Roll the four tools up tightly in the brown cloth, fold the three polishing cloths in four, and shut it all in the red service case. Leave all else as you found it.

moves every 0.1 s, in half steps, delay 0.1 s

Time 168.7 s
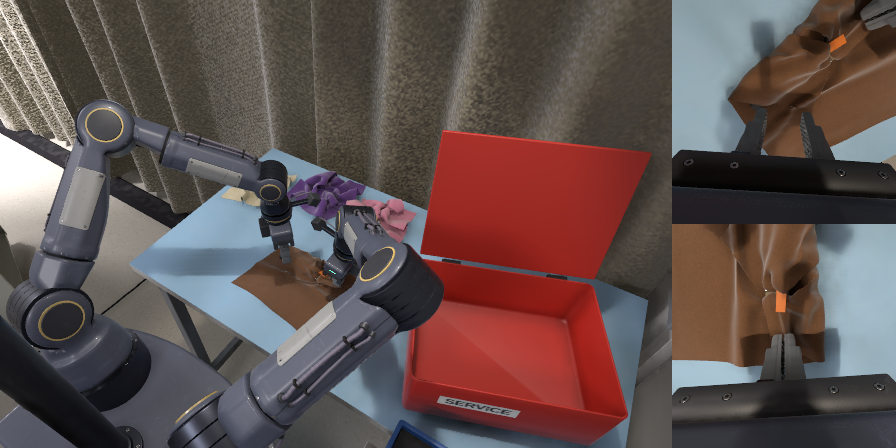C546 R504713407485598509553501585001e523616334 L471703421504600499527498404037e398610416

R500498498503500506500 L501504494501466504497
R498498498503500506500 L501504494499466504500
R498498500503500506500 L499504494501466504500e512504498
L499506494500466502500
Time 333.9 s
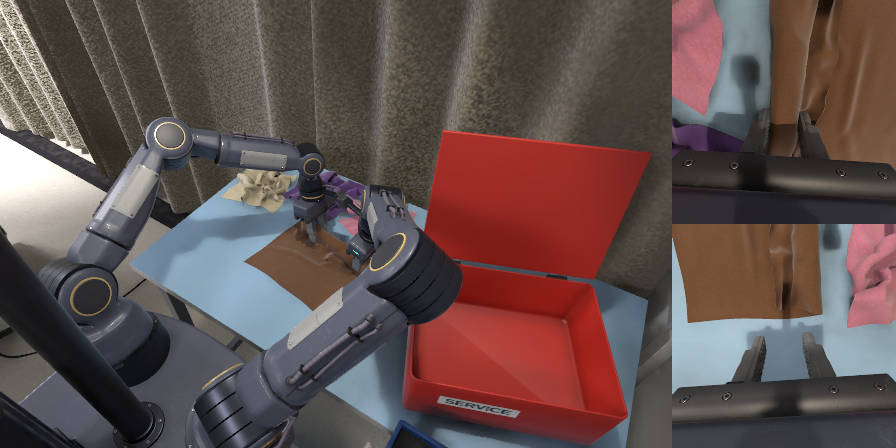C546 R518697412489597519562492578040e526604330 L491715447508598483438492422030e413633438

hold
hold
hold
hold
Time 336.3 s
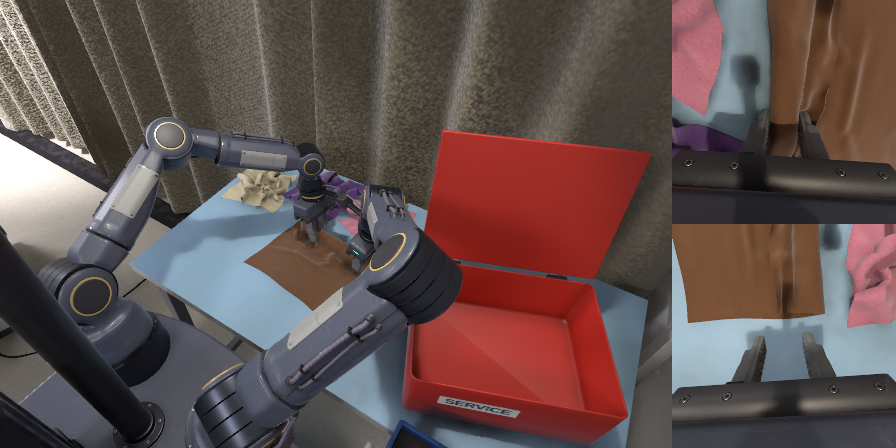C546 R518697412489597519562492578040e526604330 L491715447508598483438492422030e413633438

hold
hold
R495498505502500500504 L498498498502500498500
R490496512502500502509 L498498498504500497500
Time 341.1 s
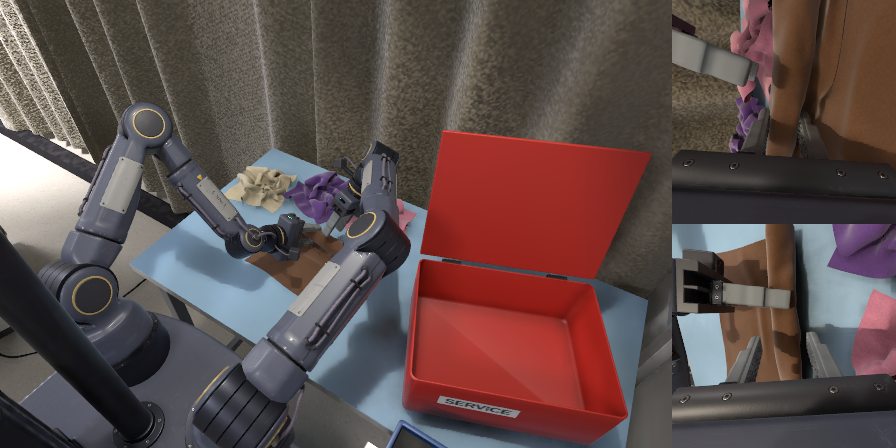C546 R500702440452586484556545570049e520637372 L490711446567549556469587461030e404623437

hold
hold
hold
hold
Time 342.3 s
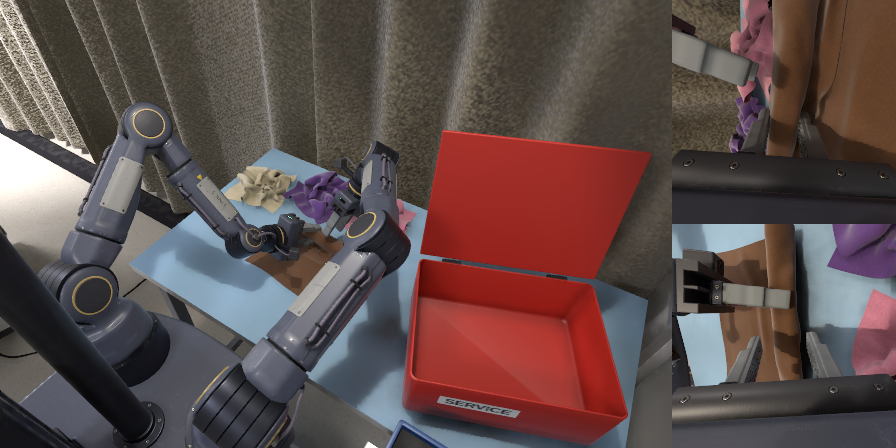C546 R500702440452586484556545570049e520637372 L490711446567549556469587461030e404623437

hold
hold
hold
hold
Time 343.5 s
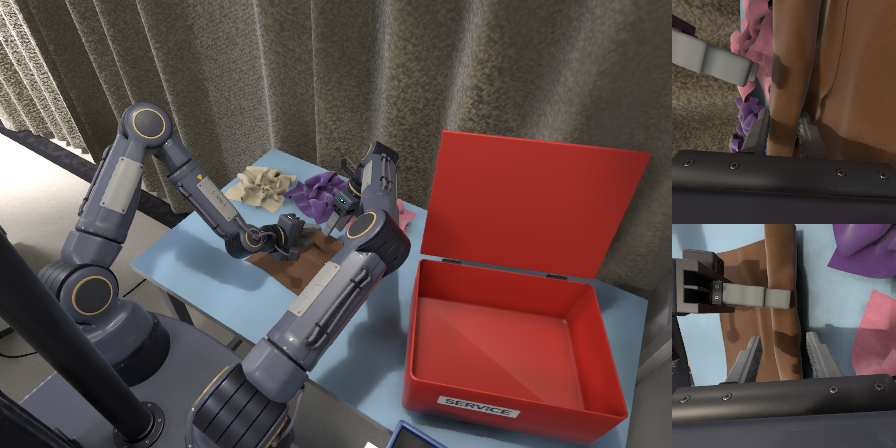C546 R499703440452586484555545570049e520638372 L490711446567549556469587461030e404623437

R487518494
R485520495
R485520495
R485520495
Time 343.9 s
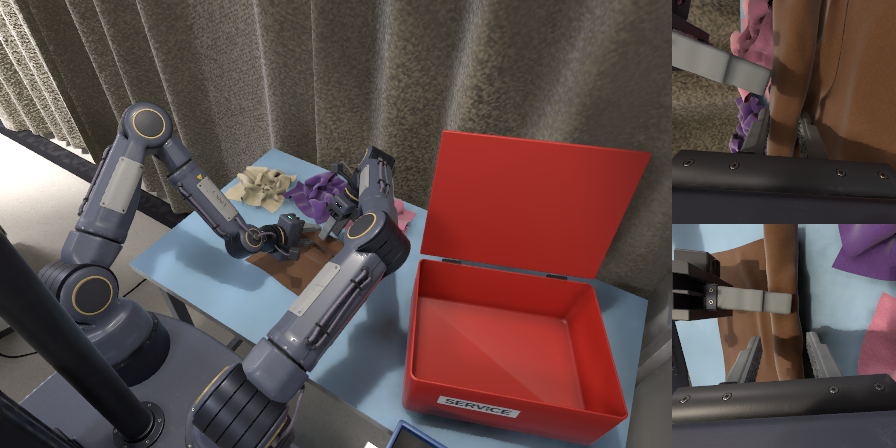C546 R497706439451586483555545570049e520638373 L490711446567549556469587461030e404623437

R487518494
R489516496
R491510497
R493504497
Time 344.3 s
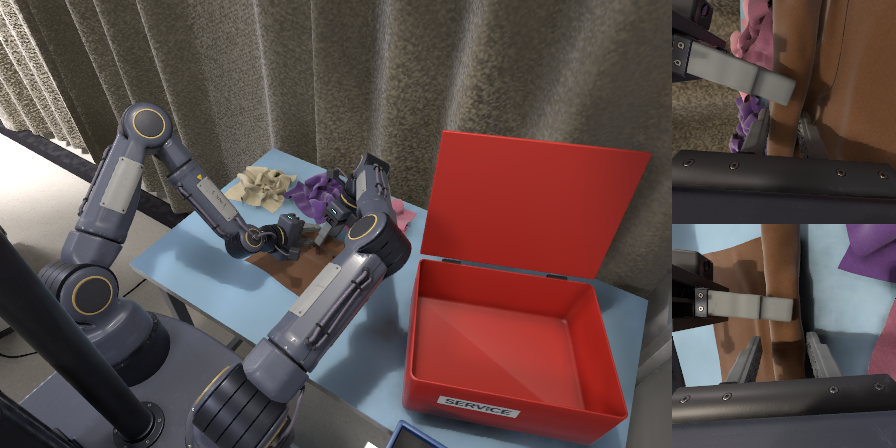C546 R495710439451586483555545570049e520639373 L490711446567549556469587461030e404623437

hold
hold
R500498498500500500497
hold
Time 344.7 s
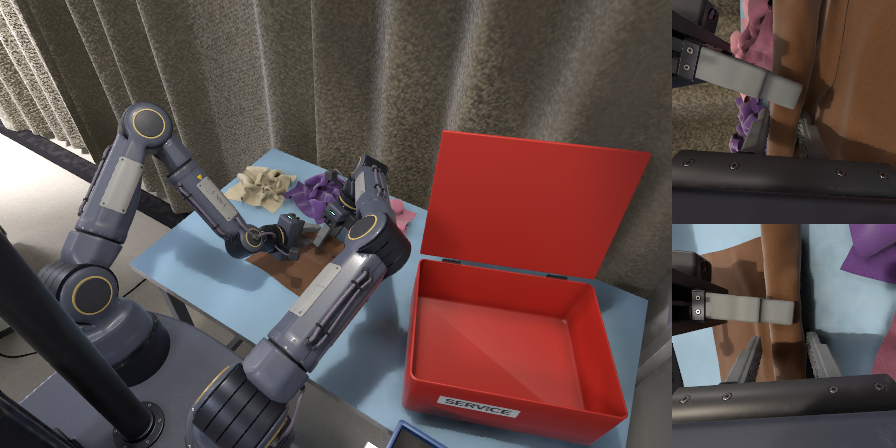C546 R494711438451586483555546570049e520639373 L490711446567549556469587461030e404623437

hold
hold
hold
R500500498500500500497
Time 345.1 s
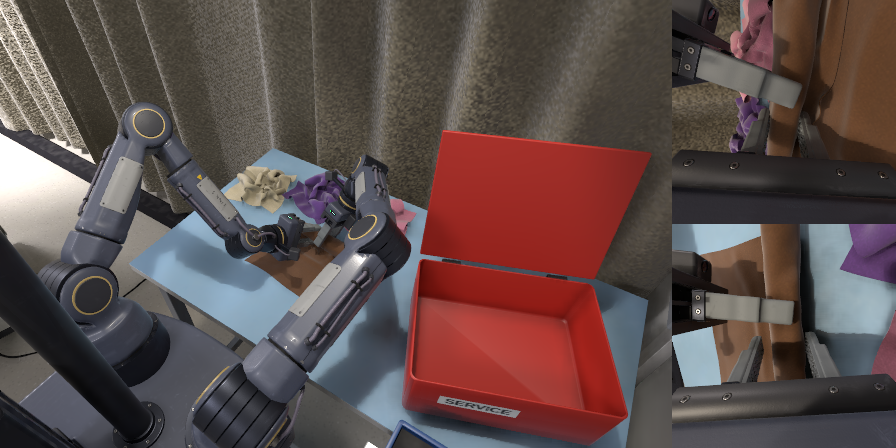C546 R494711438451586483555546570046e520639373 L490711446567549556469587461030e404623437

hold
hold
R500498498500500500497
hold
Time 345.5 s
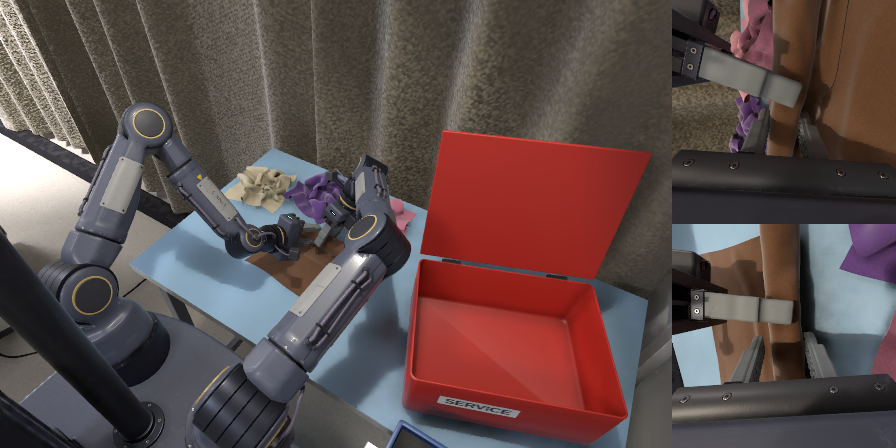C546 R494711438451586483555546570043e520640373 L490711446567549556469587461030e404623437

R498498498500500500497
hold
R498498498500500500497
hold
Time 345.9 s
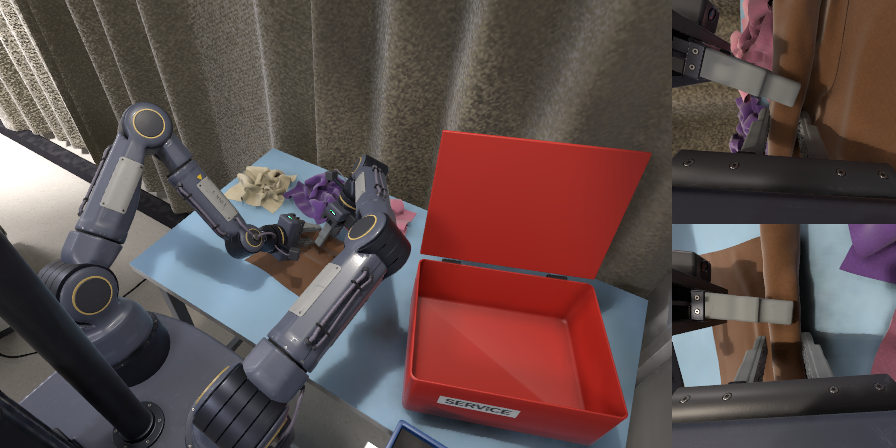C546 R494711439451586482555546570034e520640373 L490711446567549556469587461030e404623437

hold
R499498496500500500497
hold
R500498498500500500497
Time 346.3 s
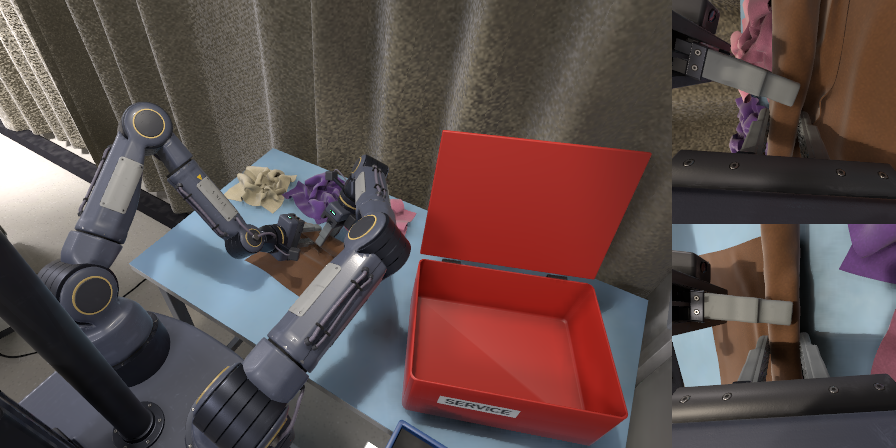C546 R494711438451586482555546569032e520640373 L490711446567549556469587461030e404623437

hold
R498498498500500500497
hold
hold
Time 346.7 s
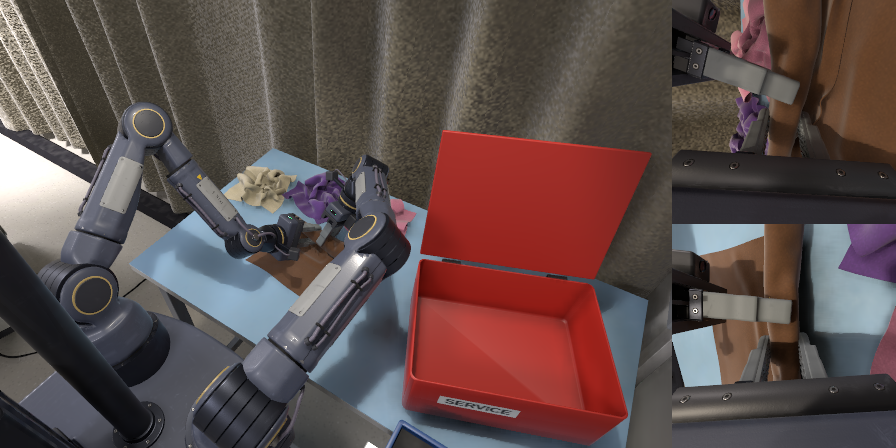C546 R494711439451586482556546569029e520640373 L489711446567549556469587461030e404623437

hold
hold
hold
hold
hold
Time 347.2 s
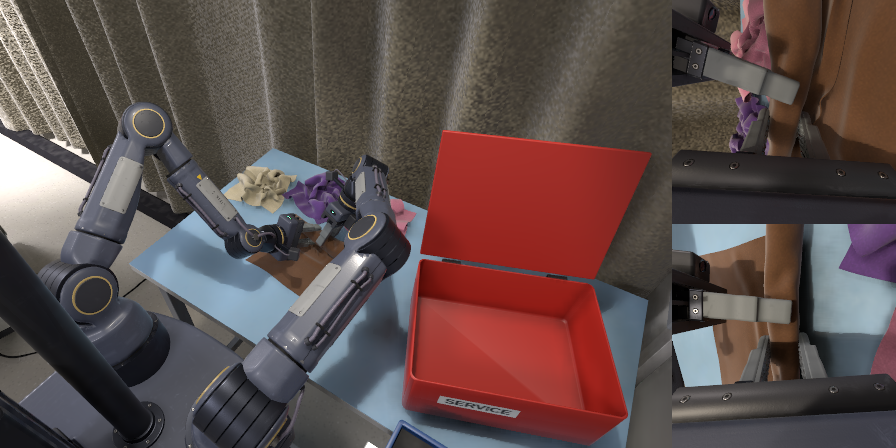C546 R494711438451586482556546569029e520640373 L489711446567549556469587461030e404623437

hold
hold
hold
hold
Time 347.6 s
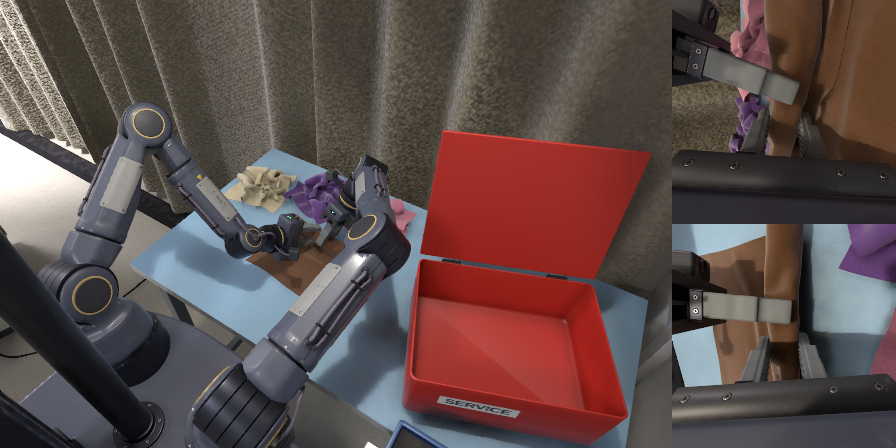C546 R494711438451586482556546569029e520640373 L489711446567549556469587461030e404623437

hold
hold
hold
hold
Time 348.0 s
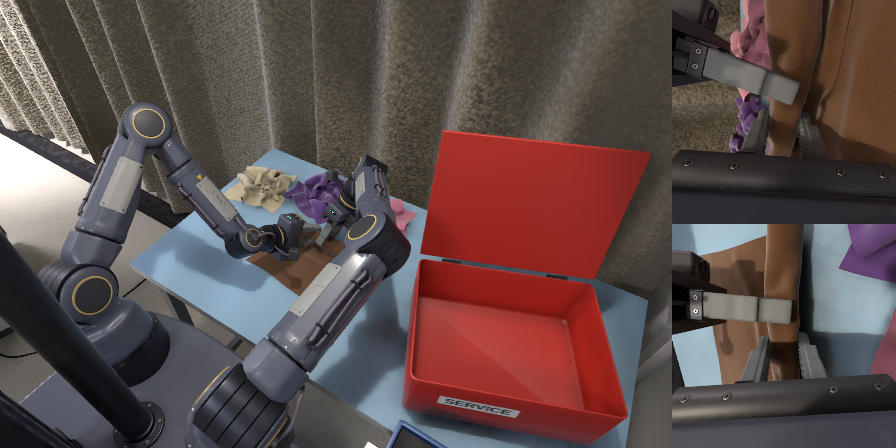C546 R494711438451586482556546569029e520640373 L489711446567549556469587461030e404623437

hold
hold
hold
hold
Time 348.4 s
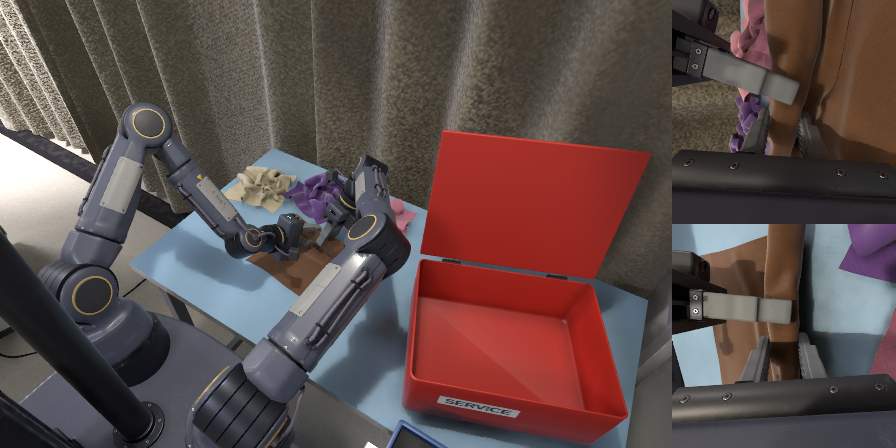C546 R494711438451586482556546569029e520640373 L489711446567549556469587461030e404623437

hold
hold
hold
hold
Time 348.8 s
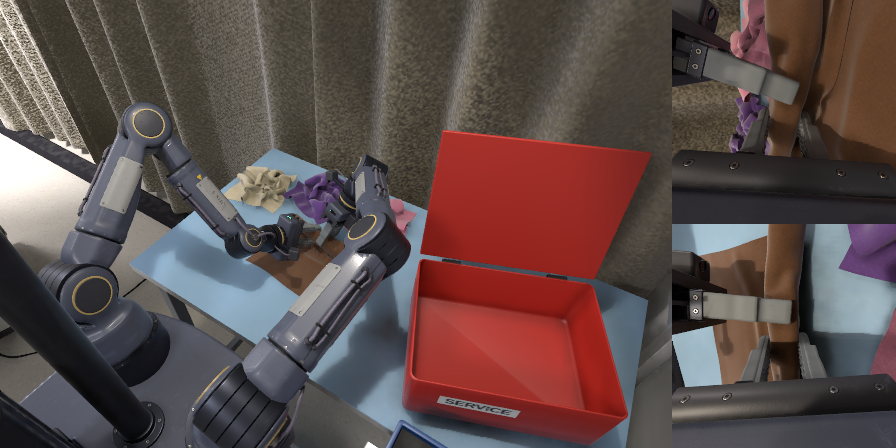C546 R494711439451586482556546569029e520640373 L489711446567549556469587461030e404623437

hold
hold
hold
hold
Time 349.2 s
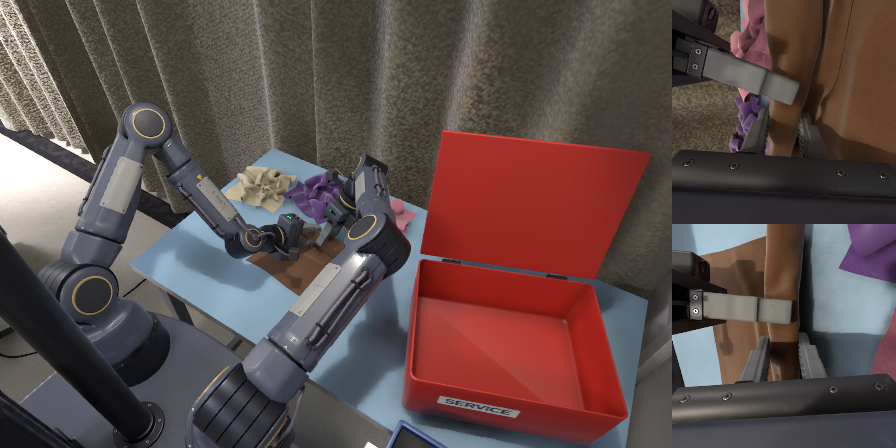C546 R494711438451586482556546569029e520640373 L489711446567549556469587461030e404623437

hold
hold
hold
hold
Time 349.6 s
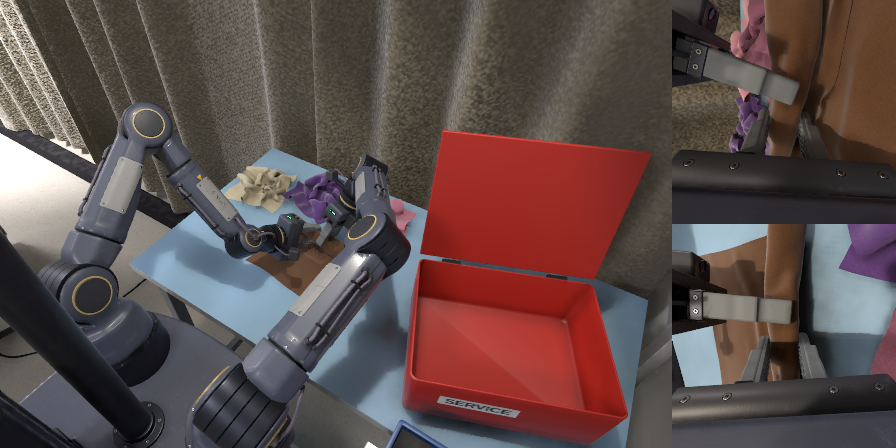C546 R494711438451586482556546569029e520640373 L489711446567549556469587461030e404623437

hold
hold
hold
hold
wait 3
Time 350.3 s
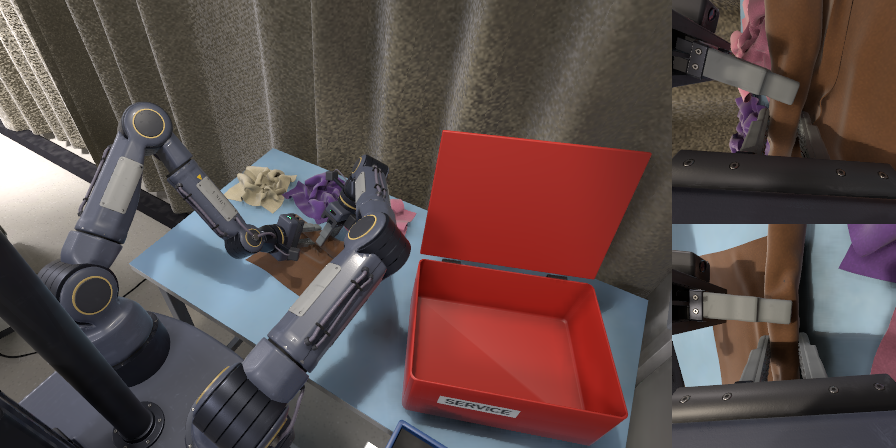C546 R494711439451586482556546569029e520640373 L489711446567549556469587461030e404623437

hold
hold
hold
hold
hold
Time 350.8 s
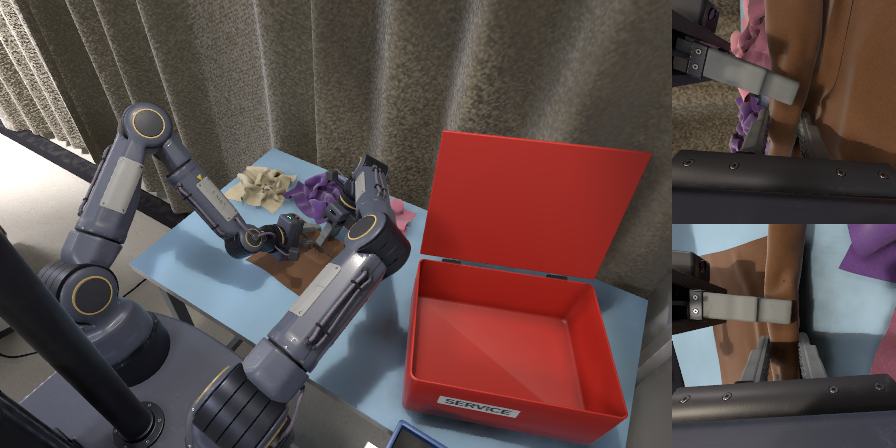C546 R494711439451586482556546569029e520640373 L489711446567549556469587461030e404623437

hold
hold
hold
hold
Re510516496
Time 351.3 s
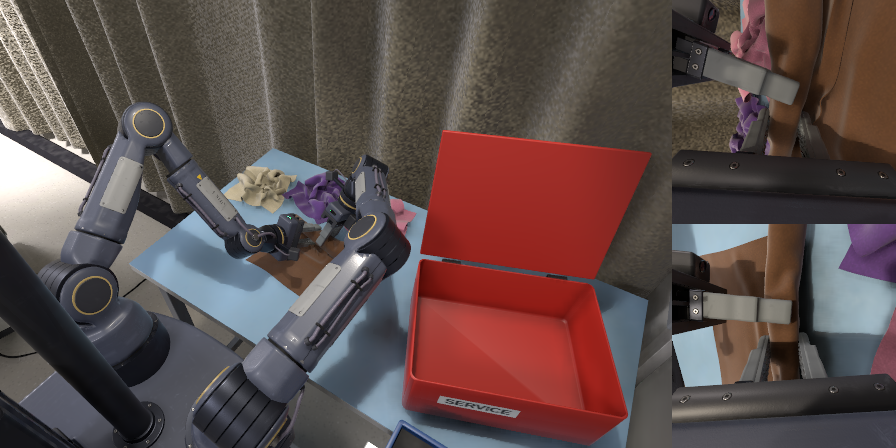C546 R494711439451586482556546569029e520640373 L489711446567549556469587461030e404623437

Re517528493
Re521538492
Re517538495
Re515538495
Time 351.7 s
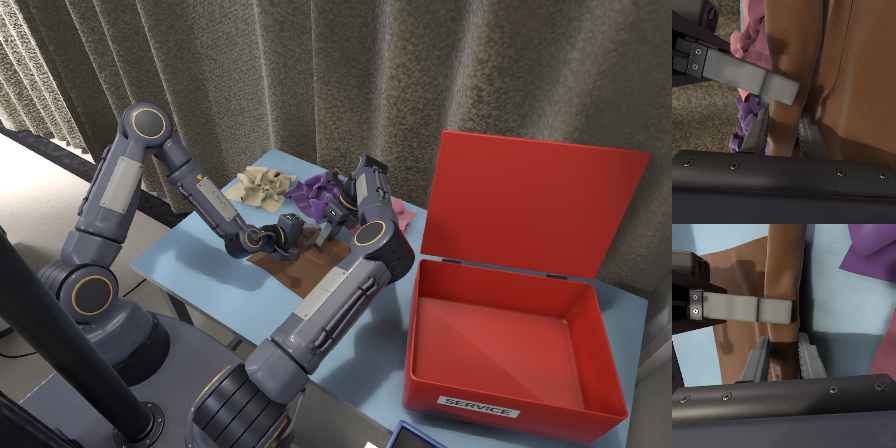C546 R494711438451586482556546569029e524645372 L489710446567549556469587461030e404623437

Re513540496
hold
hold
Re500508500
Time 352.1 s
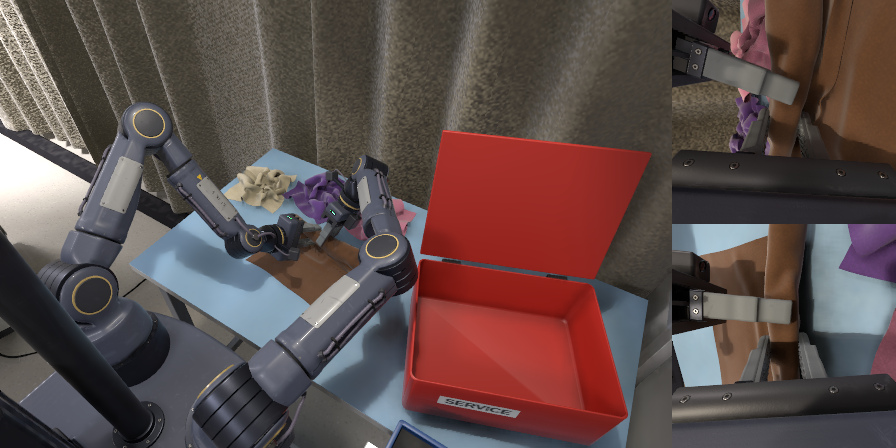C546 R494711438451586482556546569029e526650371 L489711446567549556469587461030e404623437

hold
R498498498502500500497
hold
hold
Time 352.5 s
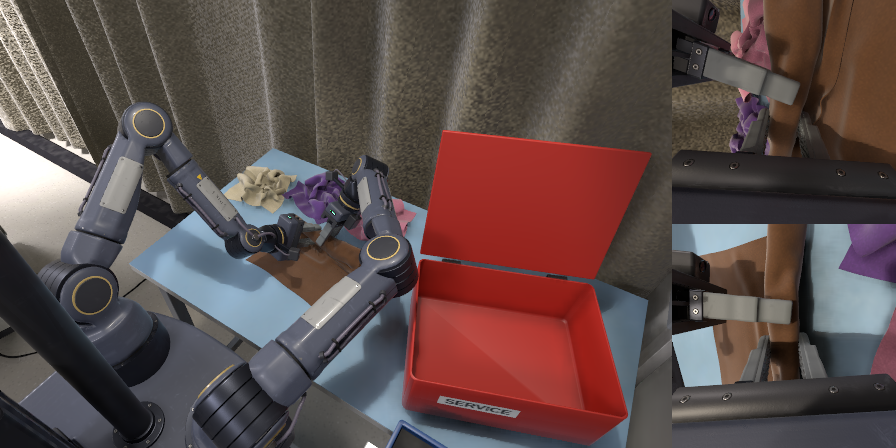C546 R494711438452586483556545569029e526650371 L489710446567549556469587461030e404623437

hold
hold
L500498500500500500511
L500496498
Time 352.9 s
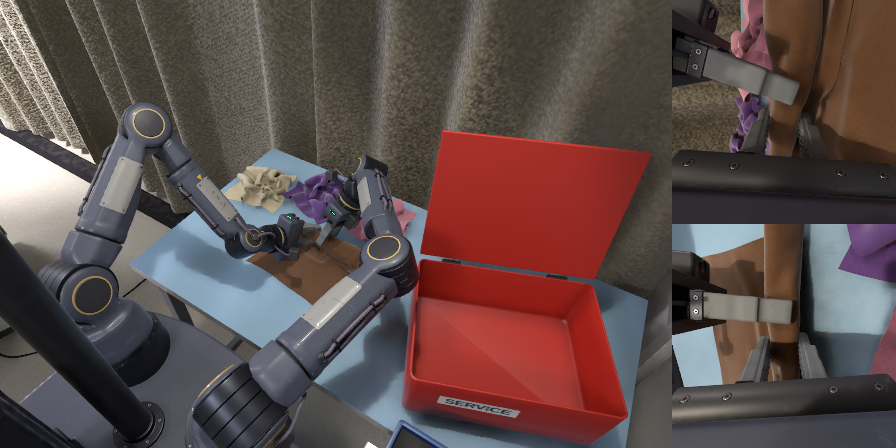C546 R494711439452586483556545569029e526650371 L489710446567549556469587461030e404623437

R498500498 L498490498
R498500498502498502497 L495488495498500500504
R500502498 L488486492
R499502496500500500500 L483484487500500500500
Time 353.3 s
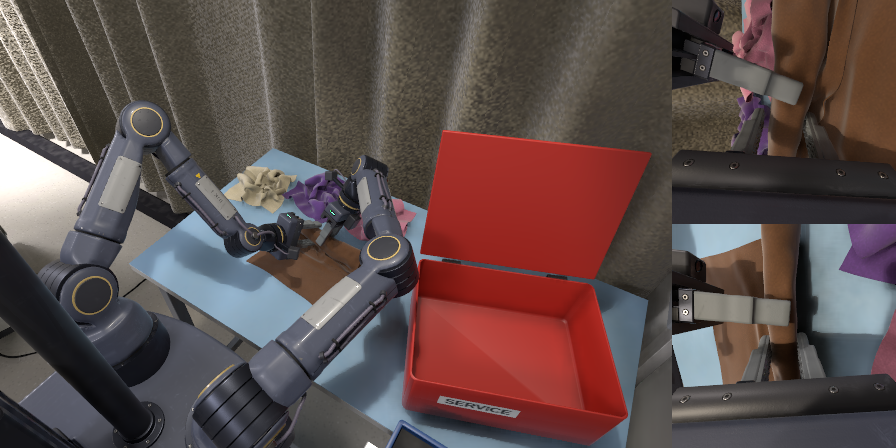C546 R494711439451586483555545570027e526651370 L489709445567550556469586460043e403621436

R499504496 L481482485
R500504498502500498500 L479482485498500500506
R500504498507500495500 L472482491495500505500
R500504498513500492500 L465482498490500510503
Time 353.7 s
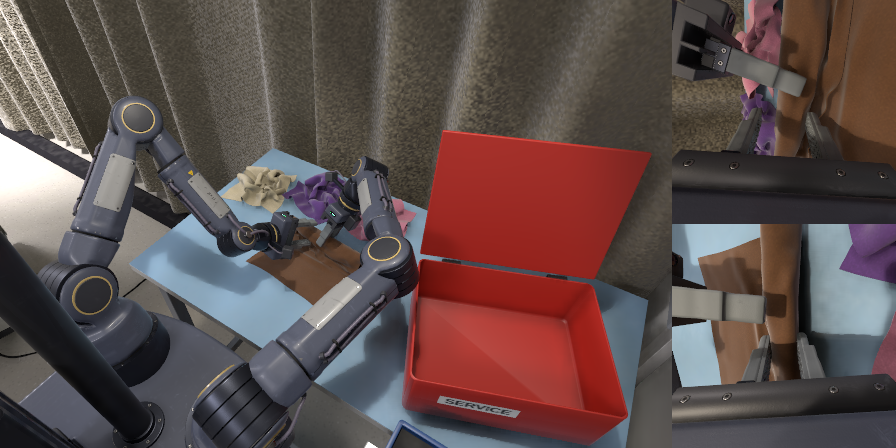C546 R494712439452586484556544570026e527650370 L485706443566550555468586460049e399617434

R499506496518500487500 L459482507484500513500
R497506496522500484500 L454482514479500518500
R497506496521500482500 L456484514477500520500e464432445
R498506498521500482500 L466484512475500521500
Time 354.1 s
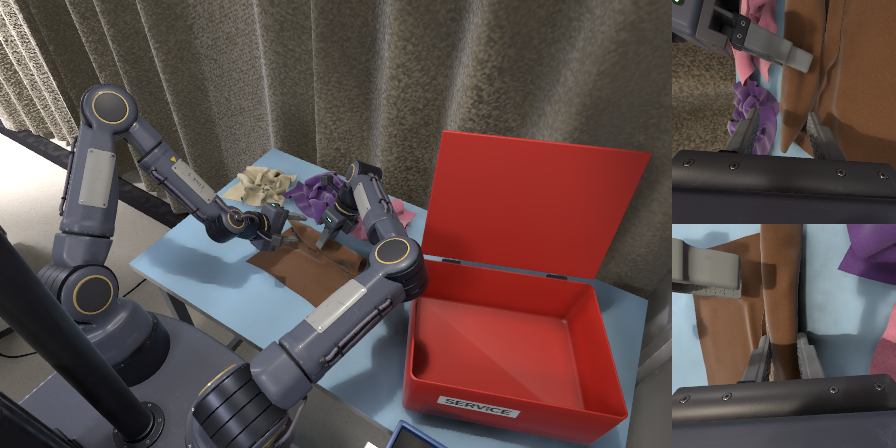C546 R494713438460592495559530575027e531645364 L476702445560563548460577450052e390605426

R500506498521500482500 L476488512475500519500
R500506498522500484500e514482475 L484492511477500518500
R500506498518500487500 L487496508480500516500e538460439
R501508496512500490500 L495492505486500511500e538472449
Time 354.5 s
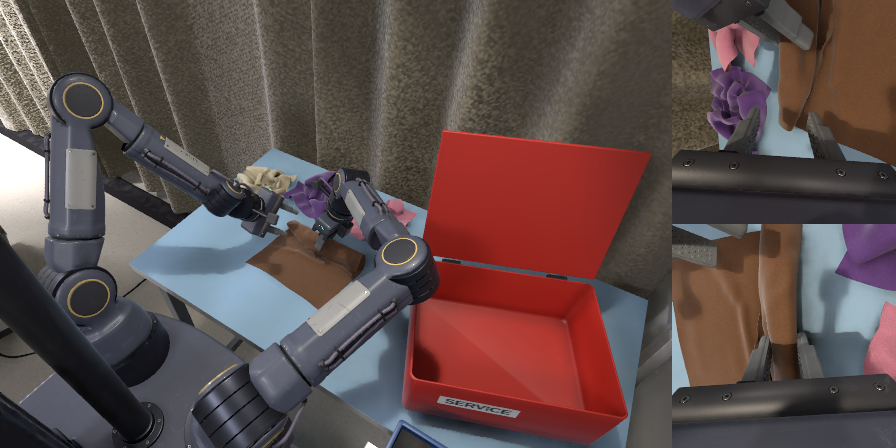C546 R493713438471595509561511578027e533640359 L472701447551578536450561438052e393594413

R500508498509500492497 L499492508491498508500e518490477
R500508498509500492500 L499494508493498507500e493504509
R500510498510500490500 L495500505490500510500e472518535
R500510498514500487500 L494498503482500513500
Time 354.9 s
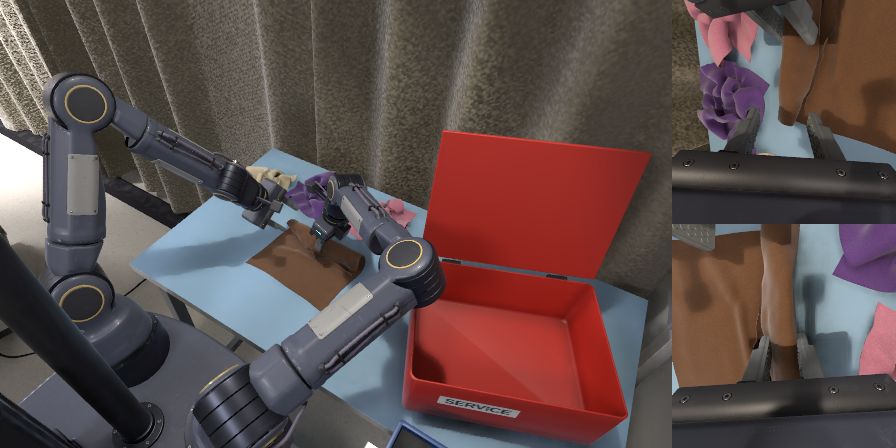C546 R493713438476596516562502579026e534637357 L471699449546583532448554434052e393594413

R500508498518500485500 L500496502477500518500
R500508498520502484500 L505494503475502519500
R500508498520502484500 L509494503475502519500
R502508498519500482500 L508494501477500518500
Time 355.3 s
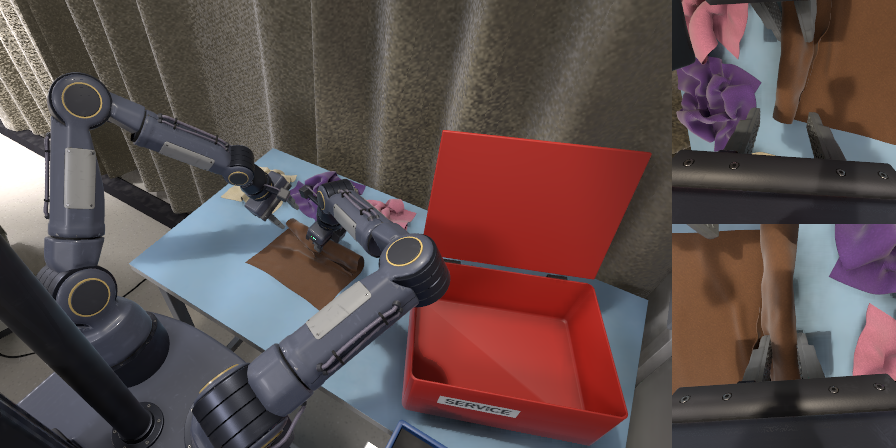C546 R493713438484595526562489578026e533633355 L472699450537591519443539428052e389599421

R502506500519500482500 L510496500477500518500
R502506500521500482500 L514498498477500518500
R502504500521502482500 L517500495475500521500
R502502498521502482500e486476498 L521502490477500520500
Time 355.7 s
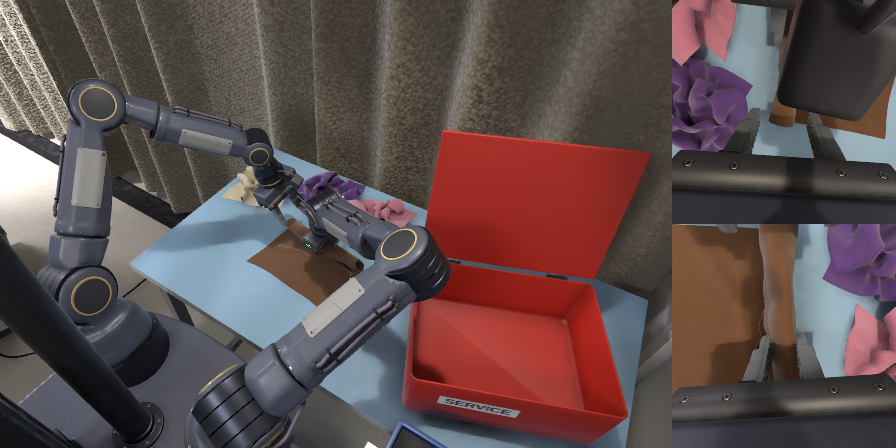C546 R493713438495592539559471575025e531626353 L474698450525597503439518423052e392606427

R500500498523500482500 L520502488477500518500
R500496498523500482500 L520502488477500518500
R500496498521500482500 L520502488477500518500
R500496498521500482500 L520506488477500518500
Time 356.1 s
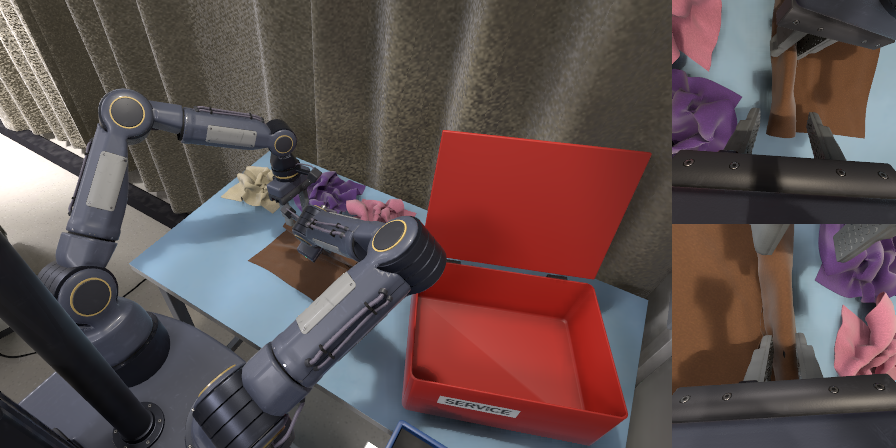C546 R493712437508583555554450568023e527620353 L479699448510598484438493422052e405616432

R500494498523500482500 L518508489477500518500
R498494498525500479500 L519510491479500518500
R498494498525502481500 L517510493479500518500
R498494498522500484500 L515508493480500516500
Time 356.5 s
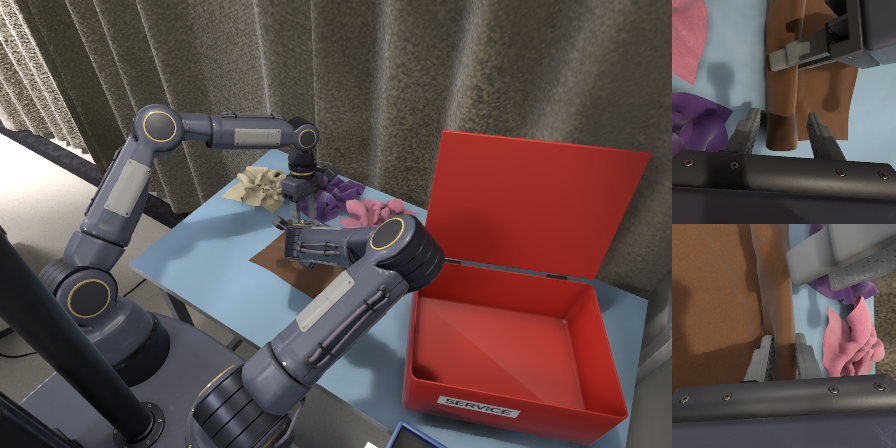C546 R493712437518572567546433558023e528624355 L483700446497595468440473425052e417627434

R498496500512500490500 L507504495
hold
R498498498
hold
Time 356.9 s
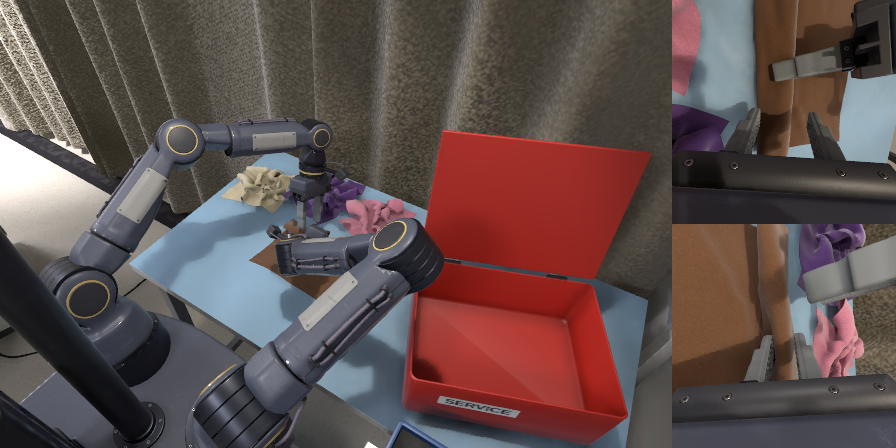C546 R493711437522565573542426553023e529626356 L484701446492592462442465427052e420630434

hold
R498498500
hold
L500502498502500500504
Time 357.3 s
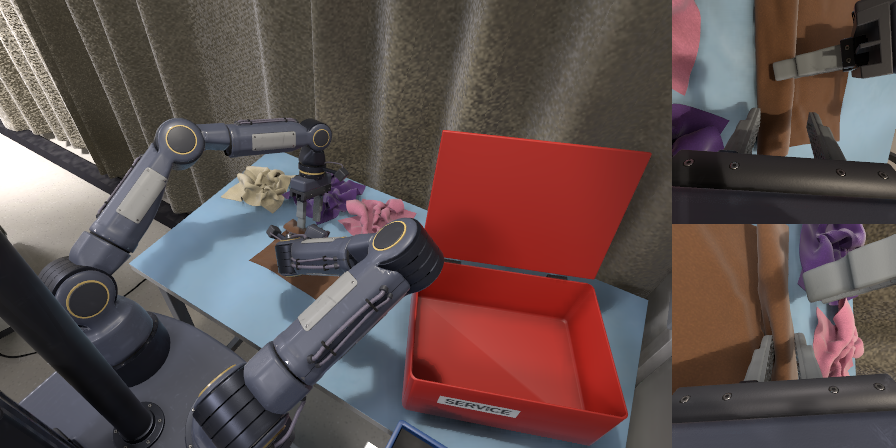C546 R493711437522565573542426553023e528626356 L485701446492592462442465427052e420630434

L501506496504500497500
L505514495505500495506
L507524493509500492500
L509530492511500492500
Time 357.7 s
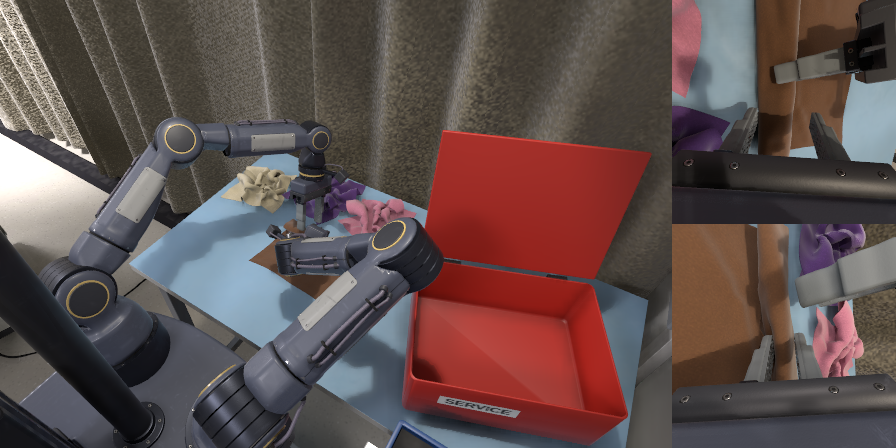C546 R493711437522565573542426553023e528626356 L485704445494593464441468426058e420629434

L507530493511500492500
L505528493509500492500
L501526492507500495500
L499522492
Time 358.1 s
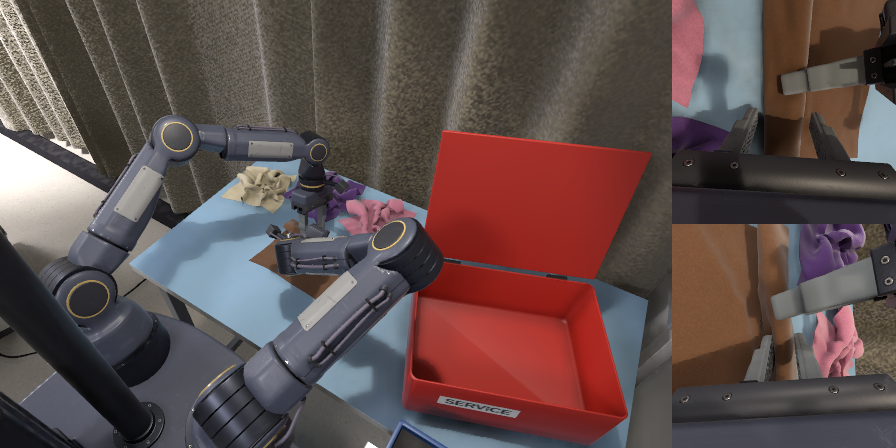C546 R493711437522565573542426553023e528626356 L487710444499596471439477424058e418628434

L499520492504500497500
L499516494
L497510494
L497506496
